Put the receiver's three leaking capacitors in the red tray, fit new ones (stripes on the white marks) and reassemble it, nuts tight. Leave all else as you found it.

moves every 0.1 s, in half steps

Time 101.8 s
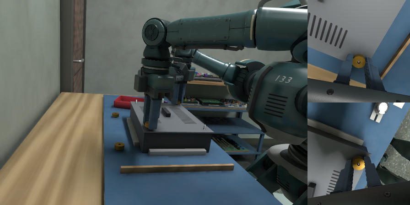C514 R524548452499600500560501580022e532504526 L499549385499600500551501414023e566489349

R501500502502386499500 L506504501500386497500
R501500502502386499500 L506504501500388497500
R500500500502384499500e494516495 L506504501500386497500e499496506
R500500500502384499500 L506504501500386497500e497504500
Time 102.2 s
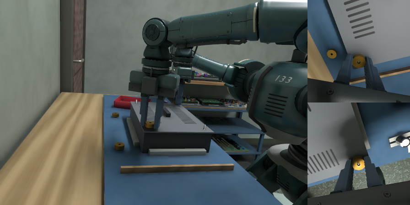C514 R524548452500600500479500598022e530509525 L499549385499600500598501482023e567485351

R502500499500386500500 L504504502500386497500e497504500
R502500499500386500500 L504504502500386497500
R502500499500394500500 L504504502500396497500
R502500499500432500500 L503504500500434497500
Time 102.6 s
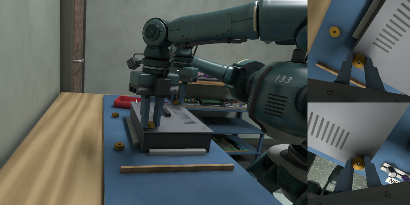C514 R524548452500600500414500550022e529512524 L499548385499600499580501560023e567484353

R502500499500474500500 L503504500500476497500
hold
hold
R502500499500500500510 L503504500500502497510
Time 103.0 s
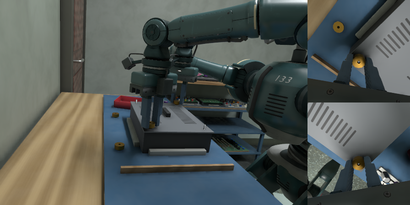C514 R524548452500600500408500540022e529513524 L499548385499600499573501568023e567483353

R502500499500500500508 L503504500500502497507
hold
hold
R500500500500510500507 L501500502500508500506
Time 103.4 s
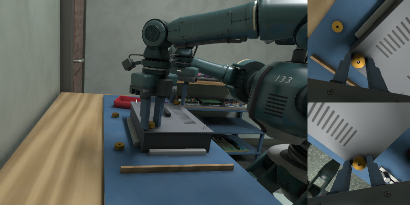C514 R524548452500600500408500540030e529513524 L500549385500600500573500568030e567484353

R500500500500548500500 L500500500500546500500
R500500500500590500500e506480501 L500500500502590499500
R499500498500612500500 L500500500502610499500
R500500500500614500500 L500500500501612502500
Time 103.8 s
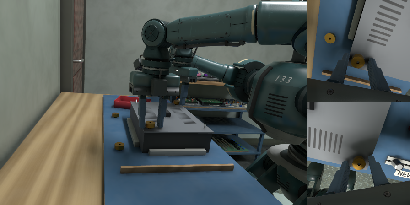C514 R524548452500600500444500583037e530510525 L500549385500600500598500520036e566487351

R500500500500614500500e507480503 L500500500501614502500
R500500500500614500500 L500500500500614500500
R500500500500614500500 L500498500500612500500
R500500500500614500500e507480503 L500500500502612499500e497514492
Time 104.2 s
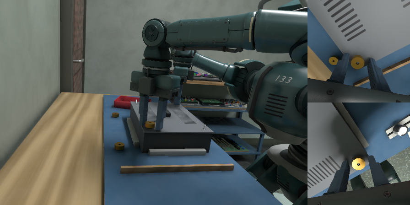C514 R524548452500600500526500597037e531506525 L500549385500600500580500439036e565491348

R500500500500614500500 L498500501503614500500
R500500500500614500500 L500500500501614502500
R500500500500614500500e508480501 L500500500501612502500
R500500500500614500500 L500500500500612500500
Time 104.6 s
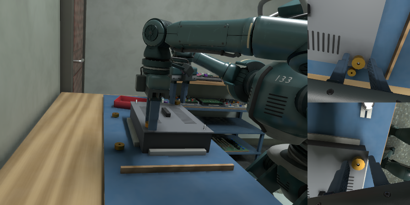C514 R524548452500600500590500544037e533502526 L500549385500600500507500400036e564495346

R500500500503614500500e510474500 L500498500500614500500
R500500500502614499500 L498500501500612500500
R500498500500614500500 L500500500500612500500
R498500501501612502500 L500500500500612500500e498510497
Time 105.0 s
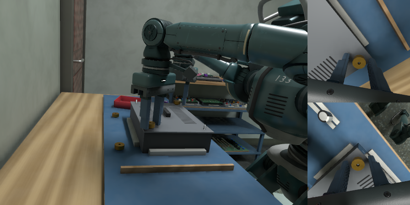C514 R524548452501600500592499461037e535497526 L500549385500600500430500429036e563499344

R500500500501614502500e514472500 L500500500500614500500
R502500499500614500500 L500500500503614500500
R500500500500616500500 L500500500502614499500
R500500500501616502500 L499500498500614500500
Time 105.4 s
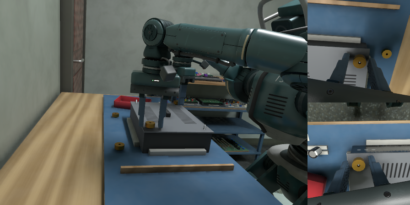C514 R524548452500600500531500405037e537492525 L500549385500600500400500505036e562502344

R500500500501616502500e517470496 L498500501500614500500e497508500
R501500502500614500500 L499500498500614500500
R498500501500614500500 L500498500500614500500
R500500500500614500500e516470491 L500500500500614500500
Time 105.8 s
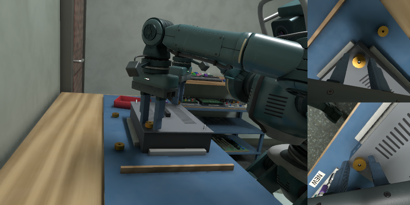C514 R524548452500600499448499414037e540487525 L500549385500600500438500579036e561504343

R500500500503614500500 L500500500500614500500
R500498500502614499500 L500500500500614500500
R500500500500614500500 L500500500500614500500
R500500500501606502463e524468488 L500500500500604500464e499504498
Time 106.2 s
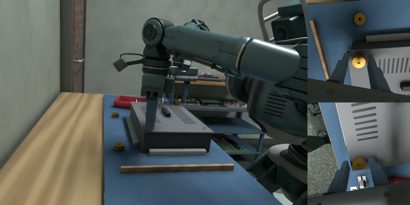C514 R524548452500600500401500483037e544480522 L500549385500600500519500598036e561507343

R500500500501566502500 L500500500500566500500
R500498500500524500500
hold
L500500500
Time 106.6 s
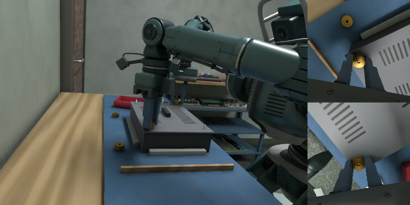C514 R524548452499600500401499513024e546477521 L500549385500600500546500589022e561507343

hold
R501500502500490500500 L500500500500492500500
R501500502499450498500 L500500500500452500500
R501500502499408498500 L500500500500410500500
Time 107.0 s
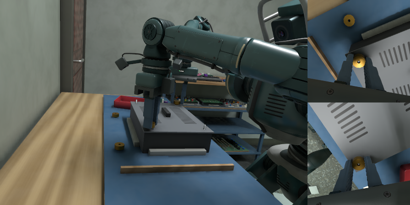C514 R524548452499600500400499498024e545478522 L500549385500600500532500595022e561506343

R503500500499388498500 L500500500500390500500
R503500500499384498500 L500500500500384500500
R503500500500384497500e483528510 L500500500500384500500e504484502
R503500500500384497500 L500500500500386500500
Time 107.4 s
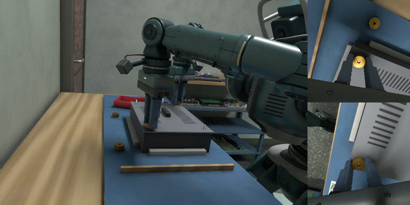C514 R524548452499600500434499425024e541485524 L500549386500600500451500587022e561504343

R503500500500382497500 L500500500500386500500
R503500500500382497500 L502500499500384500500
R503500500500384497500e486524505 L502500499500386500500
R503500500500384497500 L502502499499386498500
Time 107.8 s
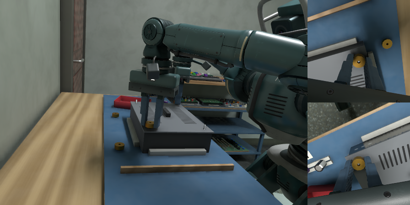C514 R524548452499600499514500401024e538491525 L500549386500600500402500520022e562502343

R503500500500384497500 L502502499499384498500e506480505
R503500500500382497500 L502502499499384498500
R503500500500382497500 L502502499499384498500
R503500500502382499500e490522500 L503502498499384498500
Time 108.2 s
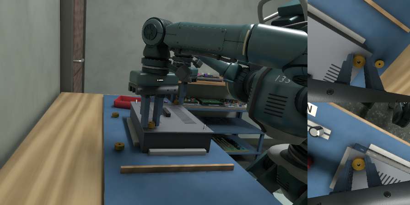C514 R524548452499600499584500446024e535497526 L499549386499600500421500439022e563498345

R503500500502382499500 L503502498499384498500
R503500500502382499500 L504502499499384498500
R503500500500384497500e490520500 L504502499499386498500
R503500500502384499500 L504502499499386498500
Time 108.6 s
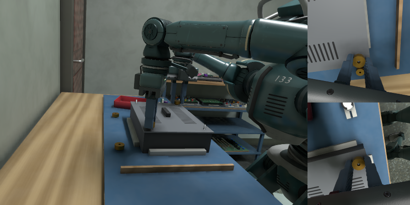C514 R524548452500600500596500529024e533501526 L499549385499600500494500400022e564496345

R503500500502384499500 L504502499500384497500
R503500500500386497500 L504504499500386497500e505480511
R503500500500384497500 L504504499500386497500
R503500500500384497500e493516497 L506504501499384498500
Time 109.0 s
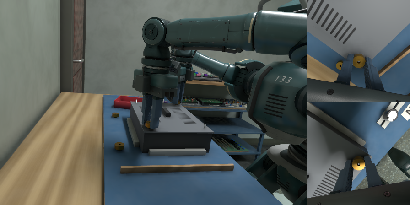C514 R524548452499600500540500592024e531506525 L499548385499600500572501431022e565491347

R503500500502384499500 L506504501499384498500
R502500499502386499500 L504504502500386497500
R502500499502386499500 L504504502500386497500
R502500499502386499500e495514496 L504504502500386497500
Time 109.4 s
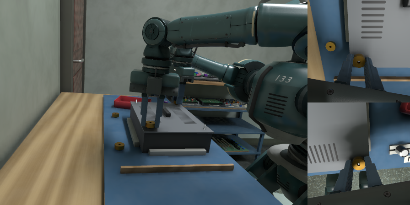C514 R524548452499600500457500590024e530510525 L499548385499600500599501510022e566487350

R502500499502384499500 L504504502500386497500
R502500499502392499500 L503504500500394497500
R502500499502432499500 L503506500500434497500
L503506500500476497500
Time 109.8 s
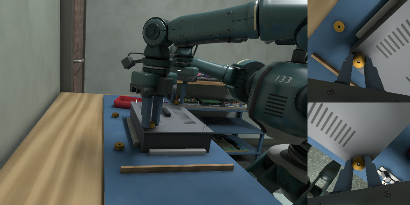C514 R524548452499600500408500540024e529513524 L499548385499600500569501572022e567484353

R502500499502496499500
hold
hold
R502500499500502500510 L503506500500502497510
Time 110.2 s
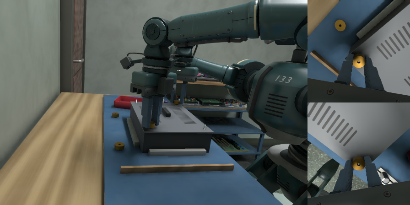C514 R524548452500600500407500538024e529513524 L499548385499600500567501574022e567484353

R502500499500502500507 L503506500500502497508
hold
hold
R500500500502508499506 L501498502500508500507
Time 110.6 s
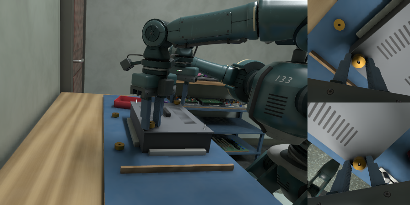C514 R524548452499600500408500538031e529513524 L500549385500600500568500574030e567484353

R500500500502548499500 L500498500500548500500
R500500500500590500500e505482504 L500500500502592499500e497512490
R500500500500610500500 L500500500503612500500
R500500500500614500500 L500500500501614502500
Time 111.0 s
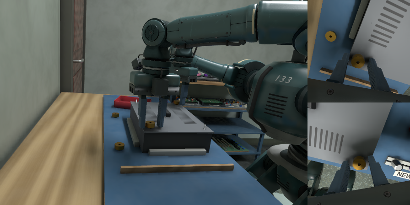C514 R524548452500600500442500581037e529510524 L500549385500600500597500526037e566486351

R500500500500616500500 L499500498501614502500
R500500500501614502500e508478504 L498500501500614500500
R500500500501614502500 L498498501500616500500
R500500500500614500500 L500500500500614500500
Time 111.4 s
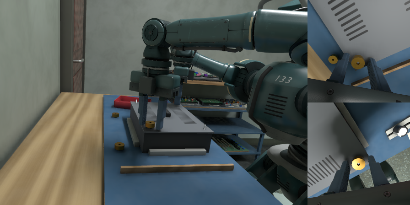C514 R524548452500600500524500597037e531506525 L500549386500600500583500444037e565491348

R500500500500616500500e508480504 L500500500501614502500e497514490
R498500501500616500500 L500500500501616502500
R500500500500614500500 L500498500500616500500
R500500500500614500500e511474502 L500500500500614500500
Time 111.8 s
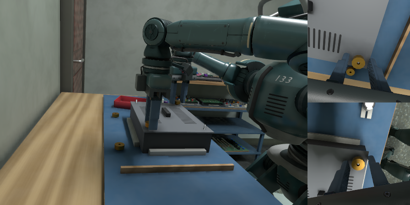C514 R524548452500600500589500546037e532503526 L500549385500600500511500401037e564495346

R500500500501616502500 L500500500502614499500
R500498500501614502500 L500500500500614500500
R500500500500616500500 L498500501501616502500e498510497
R500500500500616500500 L500500500500614500500
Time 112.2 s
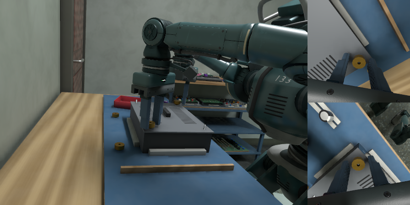C514 R524548452500600500592500462037e535497526 L500549385500600500432500427037e563498345

R500500500500614500500e512474499 L500498500500614500500
R500500500500614500500 L500500500500614500500
R500500500501614502500 L500502500502614499500
R500500500503614500500 L500502500500616500500
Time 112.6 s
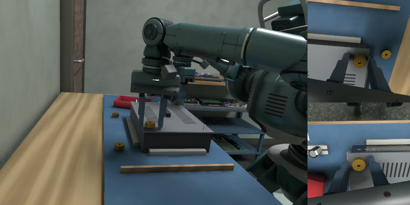C514 R524548452500600500532500405037e537492525 L500549386500600500400500503037e562501344

R500500500500614500500e517472496 L499500498500616500500
R500500500500616500500 L499498498500616500500
R501500502500616500500 L500500500500614500500e499506498
R500500500500614500500 L500500500500614500500
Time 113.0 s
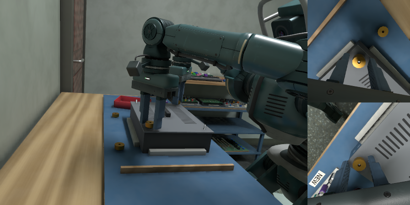C514 R524548452500600500449500414037e540487525 L500549385500600500437500578037e562504343

R500500500501614502500 L500498500500616500500
R500500500503614500500e521466488 L500500500500614500500
R498500501500616500500 L500502500500614500500
R498498501500608500463 L500500500500608500463
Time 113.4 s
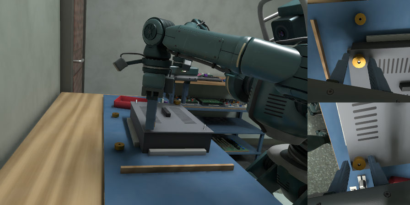C514 R524548452500600500402500482037e544480522 L500549385500600500517500599037e561507343

R501500502500568500500 L500498500500568500500
L500500500500524500500
R500500500
hold
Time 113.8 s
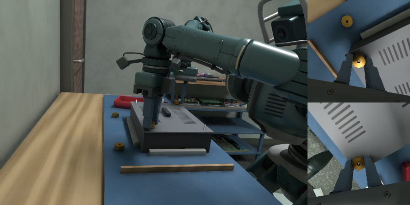C514 R524548452500600500401500512023e546478522 L500549385500600500546500589023e561507343

hold
R502500499502492499500 L500502500500492500500
R502500499500452500500 L500502500500452500500e501490502
R502500499500410500500 L500502500500408500500
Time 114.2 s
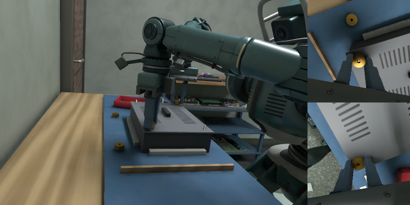C514 R524548452499600500401499488023e545479522 L500549385500600500523500597023e561507343

R502500499499390498500 L500502500500390500500
R502500499499384498500 L500502500500386500500
R502500499499384498500e485526506 L500502500500386500500
R504500499499386498500 L500502500500386500500
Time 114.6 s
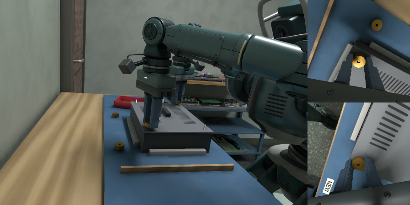C514 R524548452499600500443499418023e541485524 L500549386500600500442500582023e561505343

R504500499500382497500 L500502500500384500500e503482505
R504500499500384497500 L502502499500386500500
R504500499500384497500 L500502497500386500500
R506500501500382497500 L502502499500384500500
